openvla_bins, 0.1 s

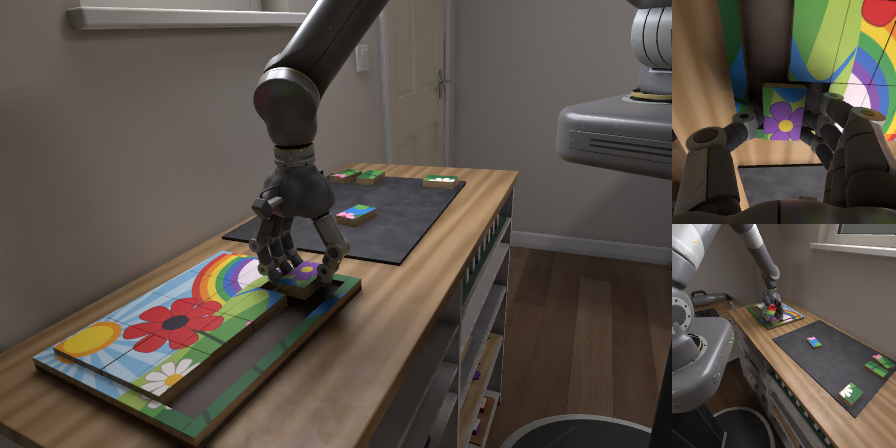R -51 74 747, 5 93 37, -86 -15 49, 48, tips 0 -38 175, 30 34 178, 0 34 178, -30 34 178. Base. Camera 385, -8 -93 -36

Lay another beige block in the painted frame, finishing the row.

127 129 127 128 128 128 56 128 128 128 128 128 128 128 128 128 128 128 128 128 128 128
